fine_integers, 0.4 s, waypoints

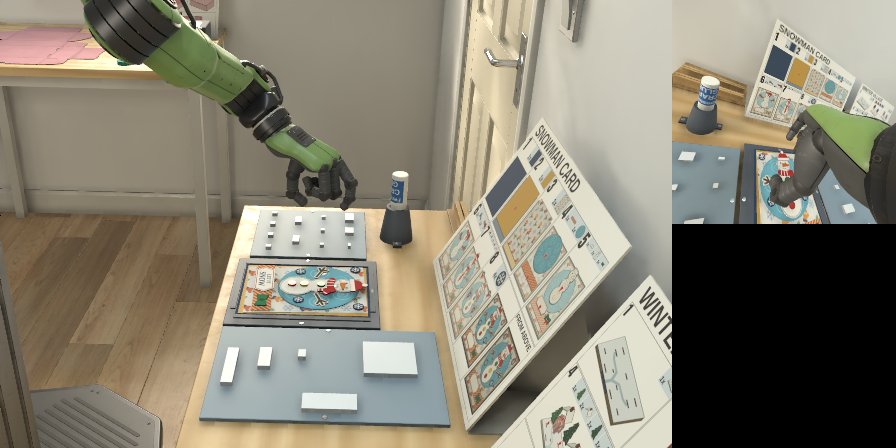R 256 -537 115, 7 -13 -99, 13 -98 14, 39, tips 15 10 115, 15 85 117, 7 43 74, -10 40 66. Base. Camera -658 -1189 645, 74 51 -45, 57 -82 2
25623,-53671,11550,29935,2093,958,3932,1526,954,11534,1499,8462,11679,656,4310,7378,-985,4018,6587,0,0,0

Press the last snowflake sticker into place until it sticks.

done
